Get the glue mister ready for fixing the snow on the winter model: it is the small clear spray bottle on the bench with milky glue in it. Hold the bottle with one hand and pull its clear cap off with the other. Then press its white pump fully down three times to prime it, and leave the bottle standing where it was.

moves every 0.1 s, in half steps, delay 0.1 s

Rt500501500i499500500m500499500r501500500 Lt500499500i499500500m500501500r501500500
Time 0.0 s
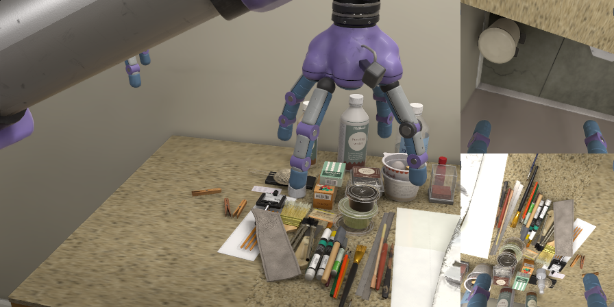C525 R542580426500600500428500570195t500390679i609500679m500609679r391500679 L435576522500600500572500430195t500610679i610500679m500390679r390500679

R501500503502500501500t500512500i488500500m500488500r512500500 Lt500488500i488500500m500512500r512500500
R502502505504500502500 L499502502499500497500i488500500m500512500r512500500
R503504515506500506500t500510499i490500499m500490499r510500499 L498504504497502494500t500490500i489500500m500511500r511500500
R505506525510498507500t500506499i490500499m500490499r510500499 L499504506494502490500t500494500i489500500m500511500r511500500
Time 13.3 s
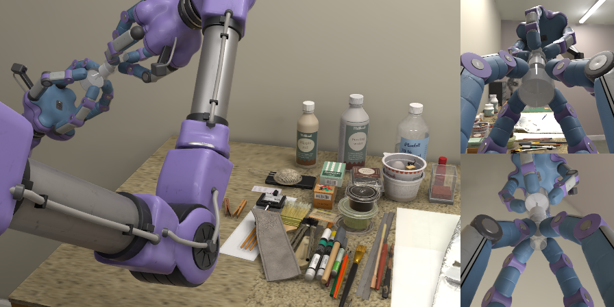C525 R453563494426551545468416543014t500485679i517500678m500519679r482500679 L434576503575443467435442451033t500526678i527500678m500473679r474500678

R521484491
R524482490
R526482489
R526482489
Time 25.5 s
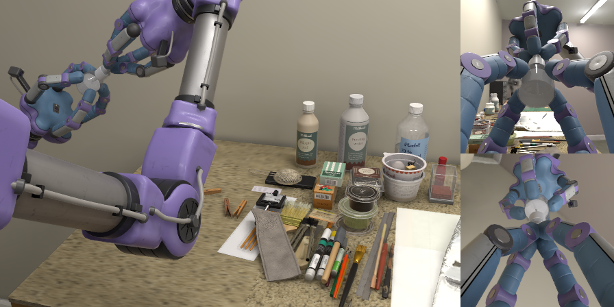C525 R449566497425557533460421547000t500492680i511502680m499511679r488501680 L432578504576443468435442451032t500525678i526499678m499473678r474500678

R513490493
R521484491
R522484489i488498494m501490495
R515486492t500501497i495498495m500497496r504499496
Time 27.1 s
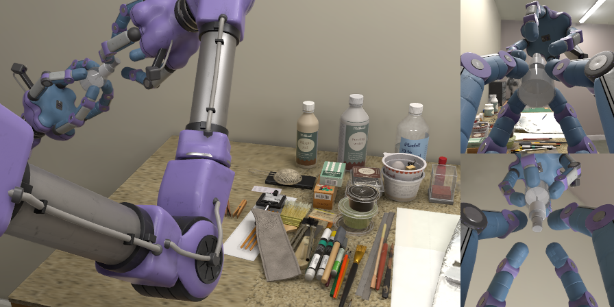C525 R453562495430548552471413541039t500471679i529500679m500529679r471500679 L434576503575443467435442451033t500525678i526499678m499473678r474500678

hold
R492504502
R483512507
R474518511
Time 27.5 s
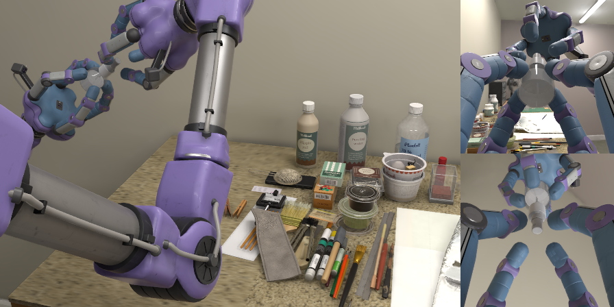C525 R452563495430548552471413541039t500471679i529500679m500529679r471500679 L434576503575443467435442451033t500525678i526499678m499473678r474500678

R470522513
R473522513
R476518510t500506500i495500500m500494500r505500500
R485512508
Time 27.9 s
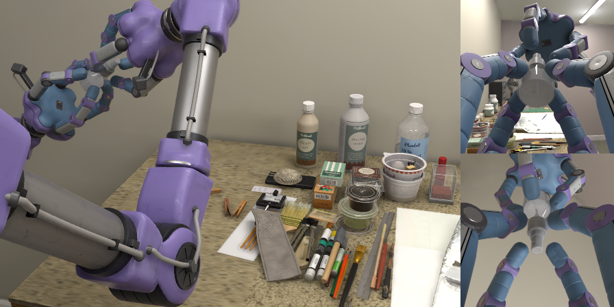C525 R446567498429548552471413541038t500471679i529500679m500529679r471500679 L434576503575443467435442451033t500525678i526499678m499473678r474500678

R491508504t500506500i494500500m500494500r505500500
Rt500506500i494500500m500494500r505500500
R497500501t500506500i494500500m500494500r505500500
Rt500506500i494500500m500493500r505500500
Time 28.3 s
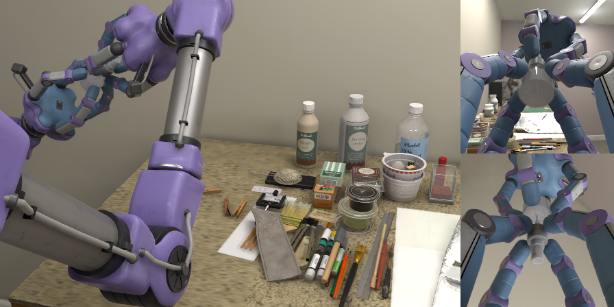C525 R444569498429548552471414541023t500479680i522500679m500522680r477500679 L434576503575443467435442451033t500525678i526499678m499473678r474500678

Rt500500499i497500499m500498499r506500500
R500500500t500504498i497500498m500495498r502500499
Rt500510495i489500494m500488493r509500494
Rt500515493i482500490m500481490r516500490 Lt500484491i476500487m500524487r523500487
Lt500494497i491500496m500509496r508500496
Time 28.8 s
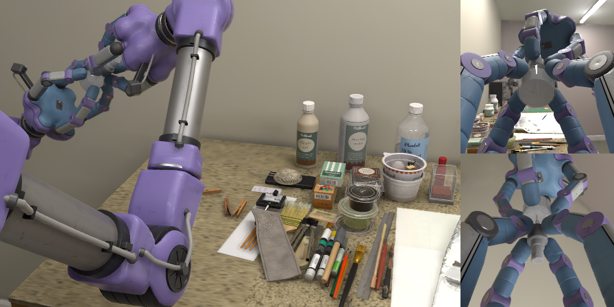C525 R444569498429548552471414541018t500481680i519500679m500519680r481500678 L434576503575443467435442451033t500525678i527500678m500473678r474500678

Rt500513493r515500492 Lt500501500i501500500m500499500r499500500
Rt500513493i482499491m501481490 Lt500503500i503500500m500497500r497500500
Lt500505500i504500500m500496500r496500500
Lt500509500i508500500m500492500r492500500
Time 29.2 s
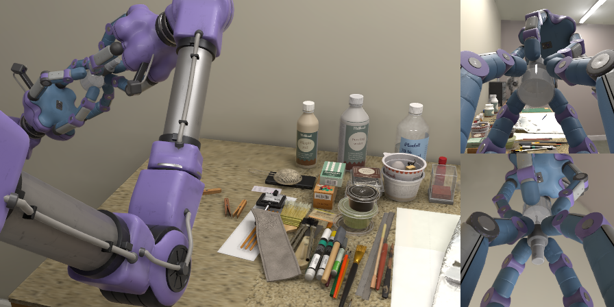C525 R444569498429548552471414541018t500482679i519500679m500519680r481500678 L434576503575443467435442451039t500528679i530500679m500470679r471500679

Ri482500490m501481489r516500491 Lt500507500i508500500m500494500
Lt500503500i504500500m500497500
R503498499t500514492i481500489m500480488
R509492496
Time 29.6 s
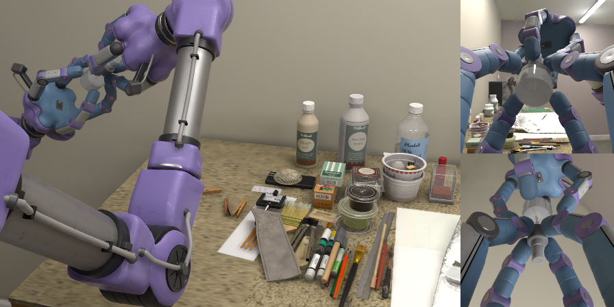C525 R444569498429548552471414541018t500482679i519500679m500519679r481500678 L434576503575443467435442451052t500536679i537500679m500464679r464500679

R521484491t500515492r517499491 Li499500500
R538472484i480500488m501479488r517499490
R556466480498502499500r518499490
R571478486493506492500i479499488m501478488
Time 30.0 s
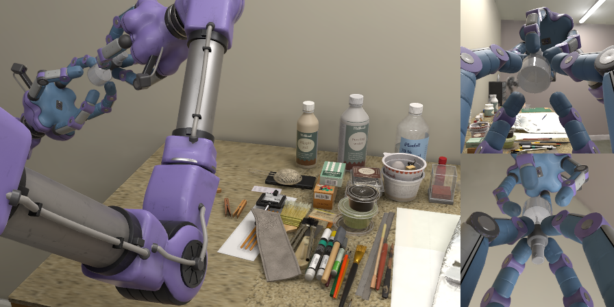C525 R450564496430548552471414541018t500482679i519500679m500519679r481500678 L434576503575443467435442451052t500535679i536500679m500464679r464500679

R579500497487510486500t500516491i478499487m500477487r519499489
R584524509483514482500t500517490i477500486m500476486r520499488
R586540517480516478500
R586548521478518477500
